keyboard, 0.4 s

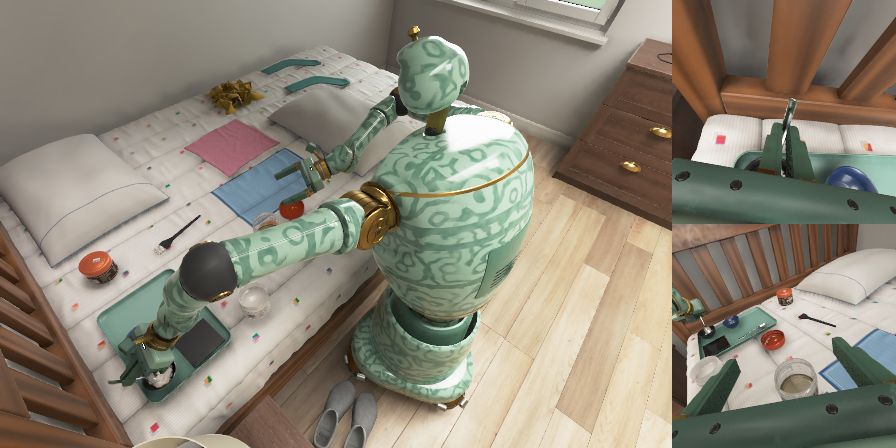R -149 712 744, -90 32 -31, -32 0 95, 110. L -462 822 221, -62 61 -50, -63 0 78, 7. Base. Camera 923, 2 76 65, 100 -2 0

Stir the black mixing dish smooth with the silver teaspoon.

L> a5 f10 w9 i6 l7 x7
